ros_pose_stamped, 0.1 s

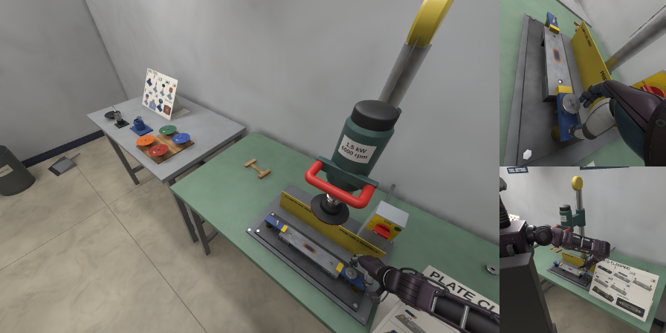R 336 -383 82, 0 0 -100, 100 6 0, 43, tips 13 13 105, 21 70 105, 6 68 105, -9 34 55, -18 33 50. Base. Camera 134 -7 790, 72 -6 -69, -8 -100 0
pose: {position: {x: 0.3355, y: -0.3831, z: 0.0816}, orientation: {x: -0.687, y: -0.727, z: -0.001, w: 0.002}}
gripper: {position: 0.0430}
thumb: {thumb_x: 0.0133, thumb_y: 0.0131, thumb_z: 0.1047}
index: {index_x: 0.0209, index_y: 0.0695, index_z: 0.1055}
middle: {middle_x: 0.0056, middle_y: 0.0679, middle_z: 0.1055}
ring: {ring_x: -0.0085, ring_y: 0.0340, ring_z: 0.0553}
little: {little_x: -0.0183, little_y: 0.0329, little_z: 0.0497}
base: {forward: 0.0000, left: 0.0000, turn_left: 0.000}

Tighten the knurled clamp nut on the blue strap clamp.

pose: {position: {x: 0.3608, y: -0.3605, z: 0.0806}, orientation: {x: -0.689, y: -0.725, z: 0.000, w: 0.001}}
gripper: {position: 0.0401}
thumb: {thumb_x: 0.0132, thumb_y: 0.0131, thumb_z: 0.1045}
index: {index_x: 0.0195, index_y: 0.0659, index_z: 0.1055}
middle: {middle_x: 0.0056, middle_y: 0.0659, middle_z: 0.1055}
ring: {ring_x: -0.0086, ring_y: 0.0340, ring_z: 0.0554}
little: {little_x: -0.0182, little_y: 0.0334, little_z: 0.0492}
base: {forward: -0.0002, left: -0.0005, turn_left: -0.002}
